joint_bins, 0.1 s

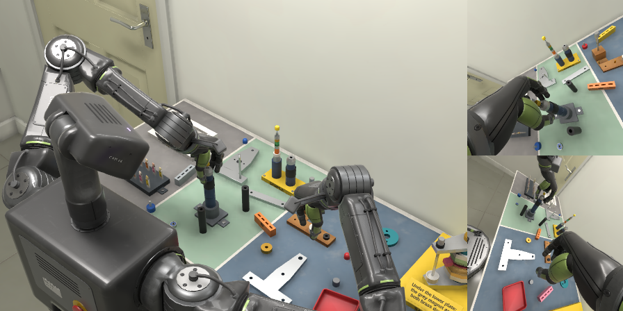R joints 84 74 -60 121 110 -75 -13, 374 -230 1005, 0 0 -100, 46 89 0, 15, tips 15 25 125, 15 68 126, 6 43 74, -10 40 66, -21 39 60. L joints 124 30 -115 126 73 -77 108, 429 96 947, -1 0 -100, -98 -21 1, 35, tips 14 -22 124, 24 -72 125, 6 -72 125, -10 -40 64, -22 -40 57. Torso joints 335. Base. Camera -405 -712 1926, 59 51 -62, 63 -77 -3

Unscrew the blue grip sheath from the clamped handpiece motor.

128 128 128 128 128 128 128 42 128 128 128 128 128 128 128 128 128 128 128 128 128 128 128 126 141 128 127 130 151 82 91 128 128 128 128 128 128 128 128 128 128 128 128 128 128 128 128 128 128 128
